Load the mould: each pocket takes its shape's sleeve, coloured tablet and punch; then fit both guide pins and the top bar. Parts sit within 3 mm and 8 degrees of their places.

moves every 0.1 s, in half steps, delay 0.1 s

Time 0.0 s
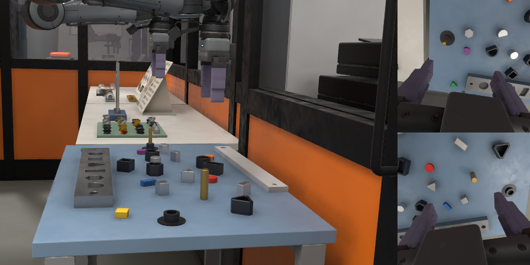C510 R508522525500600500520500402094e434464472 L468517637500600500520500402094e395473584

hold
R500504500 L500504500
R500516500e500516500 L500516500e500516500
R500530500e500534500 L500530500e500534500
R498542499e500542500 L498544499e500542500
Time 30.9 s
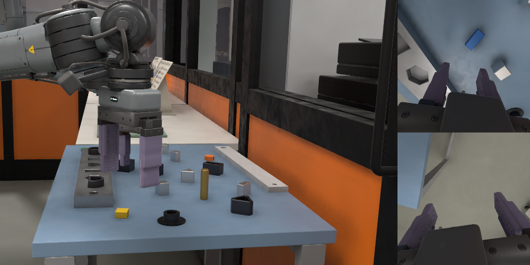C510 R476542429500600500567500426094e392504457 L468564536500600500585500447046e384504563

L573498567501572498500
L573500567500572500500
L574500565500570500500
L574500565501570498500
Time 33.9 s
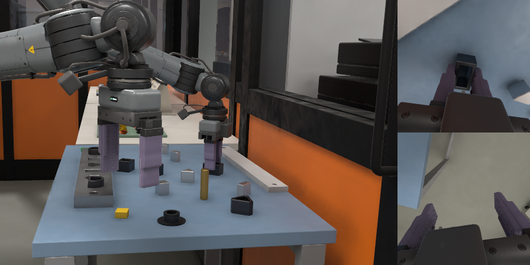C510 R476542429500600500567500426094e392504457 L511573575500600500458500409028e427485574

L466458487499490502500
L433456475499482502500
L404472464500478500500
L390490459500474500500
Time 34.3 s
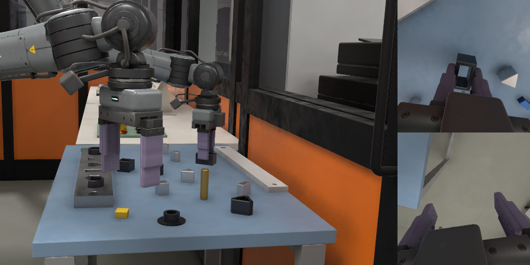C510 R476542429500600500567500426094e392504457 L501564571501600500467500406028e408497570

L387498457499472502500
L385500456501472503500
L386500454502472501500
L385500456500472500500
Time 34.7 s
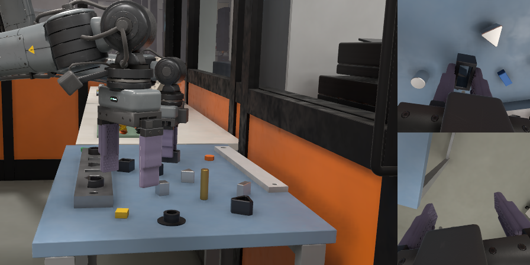C510 R476542429500600500567500426094e392504457 L476563562500600501488501401028e382504566

L384500458499472502500
L387500457499472502500
L395500460500474500500
L406500465500478500500
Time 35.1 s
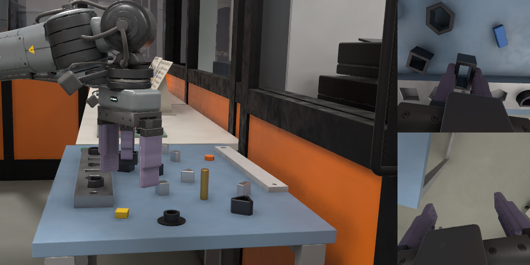C510 R476542429500600500567500426094e392504457 L450563552500600500510500400028e359503570

L435500474499484502500
L462500485499490502500
L484500492
hold
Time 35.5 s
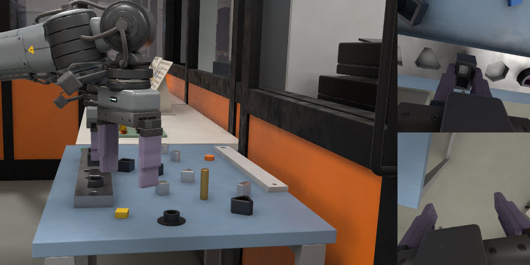C510 R476542429500600500567500426094e392504457 L437563547500600500520500402028e351501573

hold
hold
L499508502
L498518503501500498500
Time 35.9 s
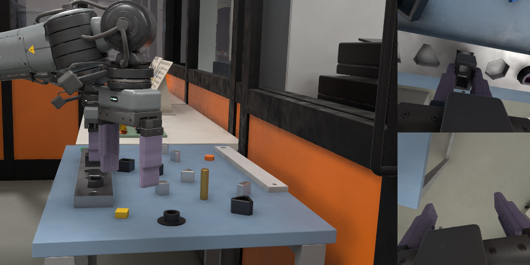C510 R476542429500600500567500426094e392504457 L437564547500600500520500402028e351501573

L498520503
L499518502
L500516500
L500520500500500500510
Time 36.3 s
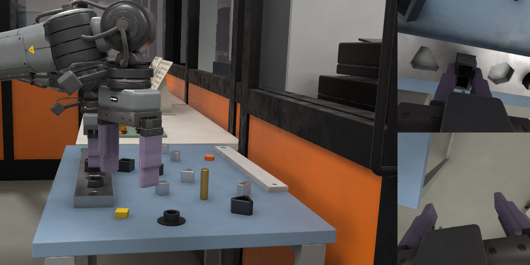C510 R476542429500600500567500426094e392504457 L437569548500600501520500402028e351501574

L500512500500500500507
hold
hold
hold
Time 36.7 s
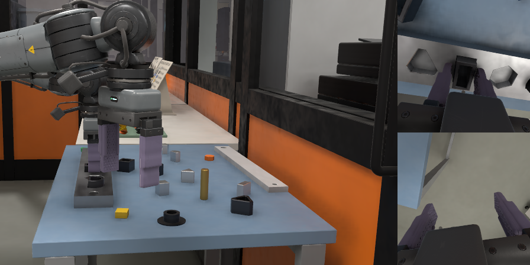C510 R476542429500600500567500426094e392504457 L437570548500600501520500402035e351501574

hold
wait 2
L500482500
L505464503
L525468514500502500500
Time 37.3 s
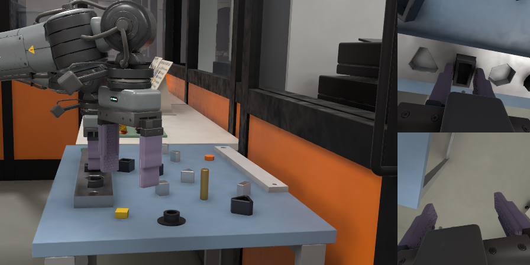C510 R476542429500600500567500426094e392504457 L437566548500600501520500402035e351501574

L549484527500506500521
L572492540500510500500
L585496546500512500500
L590500549500512500500
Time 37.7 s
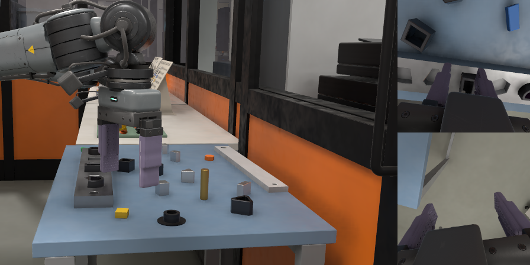C510 R476542429500600500567500426094e392504457 L452564556500600500514500401055e362504568

L590504549500512500500
L579508544500510500500
L564512537500508500500
L543514526500506500500
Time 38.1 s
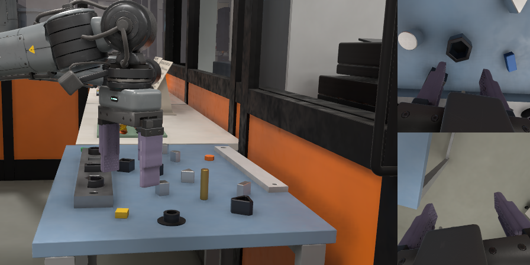C510 R476542429500600500567500426094e392504457 L469566566500600500506500400056e379504566

L525510514
L510504507
L502502501
hold
